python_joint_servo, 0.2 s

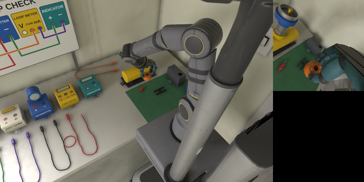R joints 9 6 28 126 -43 66 129, 381 -8 188, 1 0 -100, 8 -100 0, 33, tips 12 15 104, 18 61 105, 4 61 106. Torso joints 580. Base. Camera -177 400 882, 54 -34 -77, -52 -85 0
arm.servo_j([0.155, 0.111, 0.481, 2.202, -0.755, 1.153, 2.251])
arm.gripper.move(0.033)
arm.move_thumb(0.012, 0.015, 0.104)
arm.move_index(0.018, 0.061, 0.105)
arm.move_middle(0.004, 0.061, 0.106)
torso.move(0.580)
base.move(0.000, 0.000, 0.000)

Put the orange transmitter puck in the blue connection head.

arm.servo_j([0.185, 0.223, 0.435, 1.943, -0.790, 1.239, 2.104])
arm.gripper.move(0.019)
arm.move_thumb(0.013, 0.026, 0.103)
arm.move_index(0.018, 0.054, 0.104)
arm.move_middle(0.004, 0.057, 0.105)
